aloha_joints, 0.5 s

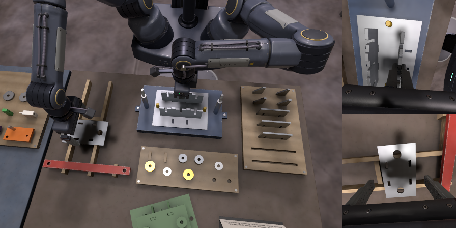R joints 7 34 -7 84 -18 59 -94, 517 -335 68, 0 0 -100, 100 0 0, 108. L joints 11 62 71 109 -68 85 -2, 366 1 73, 0 0 -100, -100 0 0, 6. Torso joints 484. Base. Camera 765 11 801, -40 -5 -91, -10 100 -2
[0.199, 1.080, 1.237, 1.907, -1.191, 1.480, -0.028, 0.05, 0.124, 0.591, -0.115, 1.465, -0.320, 1.033, -1.635, 0.98, 0.484, 0.000, 0.000, 0.000]

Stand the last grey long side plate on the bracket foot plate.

[0.201, 1.088, 1.224, 1.912, -1.204, 1.468, -0.027, 0.18, 0.124, 0.592, -0.115, 1.464, -0.320, 1.033, -1.635, 0.98, 0.484, 0.000, 0.000, 0.000]
